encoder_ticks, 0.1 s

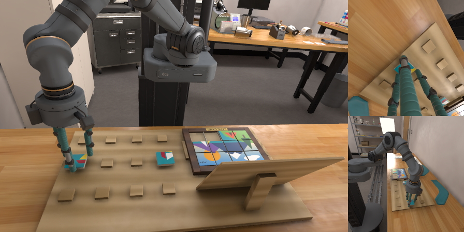R joints -11 62 46 87 -14 55 25, 481 -302 39, 0 0 -100, -100 2 0, 59. Torso joints 736. Base. Camera 931 -130 483, -81 16 -56, 14 99 8
1927,2754,2572,3036,1886,2675,2330,59,736,0,0,2048

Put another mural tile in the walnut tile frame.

1927,2750,2553,3041,1877,2692,2322,48,736,0,0,2048
